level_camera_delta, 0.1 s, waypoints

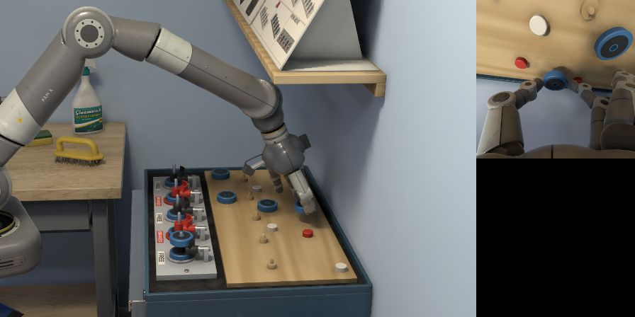R 169 731 1674, 40 91 10, -24 0 97, 46, tips 0 -36 176, 30 109 169, 0 33 178, -30 110 169. Base. Camera 799, 1 35 94, 100 -2 0

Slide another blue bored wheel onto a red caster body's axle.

R447481483501499500484t500503500i500498501m500495499r500503498 B501500499
